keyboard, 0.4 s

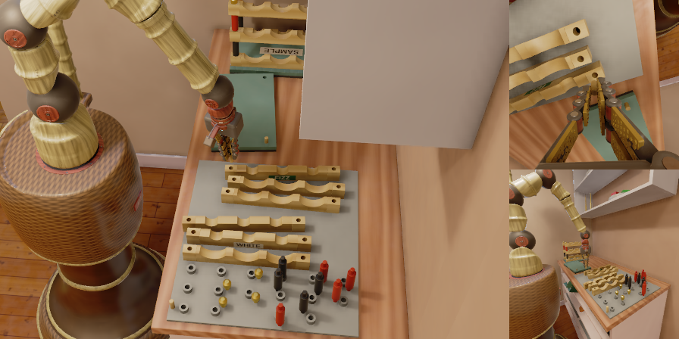R -75 1369 1248, 8 98 17, -92 1 39, 10. Base. Camera 1484, 0 76 65, 100 1 0

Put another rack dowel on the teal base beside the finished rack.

> d21 f4 w92 q4 x10
